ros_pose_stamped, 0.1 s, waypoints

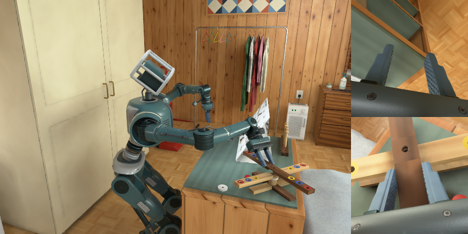R 617 -333 950, 31 -66 -68, -90 -44 1, 35. L 387 272 959, 14 5 -99, -16 99 2, 44. Base. Camera 245 -1464 1544, -4 95 -31, 100 4 -1
right_pose: {position: {x: 0.6174, y: -0.3334, z: 0.9498}, orientation: {x: 0.778, y: -0.485, z: 0.337, w: 0.215}}
right_gripper: {position: 0.0352}
left_pose: {position: {x: 0.3869, y: 0.2716, z: 0.9586}, orientation: {x: -0.081, y: 0.994, z: 0.018, w: 0.071}}
left_gripper: {position: 0.0443}
base: {forward: 0.0000, left: 0.0000, turn_left: 0.000}

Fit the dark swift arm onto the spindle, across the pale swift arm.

right_pose: {position: {x: 0.6173, y: -0.3334, z: 0.9448}, orientation: {x: 0.778, y: -0.485, z: 0.338, w: 0.215}}
right_gripper: {position: 0.0000}
left_pose: {position: {x: 0.3868, y: 0.2717, z: 0.9590}, orientation: {x: -0.085, y: 0.994, z: 0.017, w: 0.073}}
base: {forward: -0.0001, left: -0.0002, turn_left: 0.000}
